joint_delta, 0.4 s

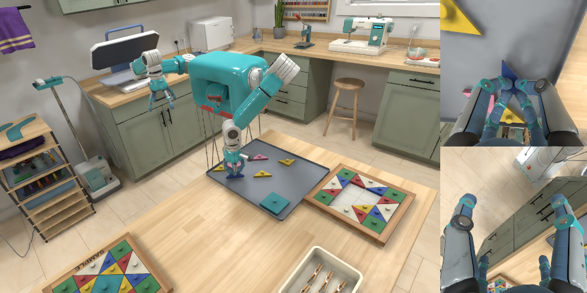R joints 95 28 -52 88 97 -112 -8, 418 -39 276, 0 0 -100, 0 100 0, 126, tips 0 -73 123, 72 0 123, 0 72 123, -72 0 123. L joints -65 146 39 108 -68 44 89, 389 372 38, 1 0 -100, 64 77 0, 10, tips 0 12 123, 12 0 122, 0 -12 123, -12 0 123. Torso joints 491. Base. Camera 1013 979 766, -56 -61 -56, -69 72 -10

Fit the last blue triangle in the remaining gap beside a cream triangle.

L576461504515536575477490t500495498i493500496m500508496r509500496 B500500500
